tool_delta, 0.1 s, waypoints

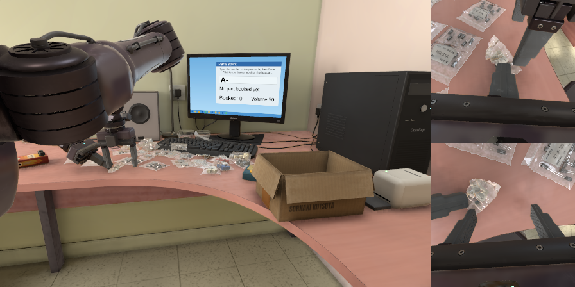R -317 288 776, 7 100 6, 100 -7 -4, 80. L -378 304 803, 85 52 -6, -7 0 -100, 0. Camera 321, 0 26 96, 100 -1 0

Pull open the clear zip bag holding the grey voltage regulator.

R496493497501499500500 L497501501500499500500
